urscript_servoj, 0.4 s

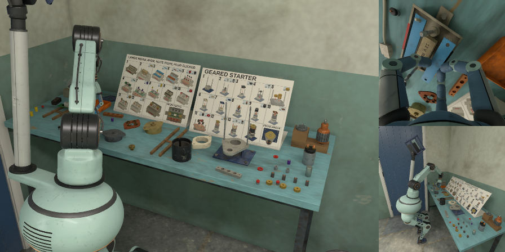R joints -37 37 78 -2 64 36, 413 346 51, -16 -1 -99, 99 1 -16, 13, tips 0 -30 133, 5 2 132, -7 2 131. Torso joints 181. Base. Camera -867 -783 783, 81 38 -44, 43 -90 1
servoj([-0.6391, 0.6471, 1.3614, -0.0265, 1.1218, 0.6362])
rq_move(232)
set_thumb([0.000, -0.030, 0.133])
set_index([0.005, 0.002, 0.132])
set_middle([-0.007, 0.002, 0.131])
set_torso([0.181])
set_base([0.000, 0.000, 0.0000])

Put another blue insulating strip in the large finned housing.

servoj([-0.6323, 0.6616, 1.3508, -0.0062, 1.1231, 0.6184])
rq_move(255)
set_thumb([0.000, -0.029, 0.133])
set_index([0.002, 0.001, 0.129])
set_middle([-0.003, 0.002, 0.129])
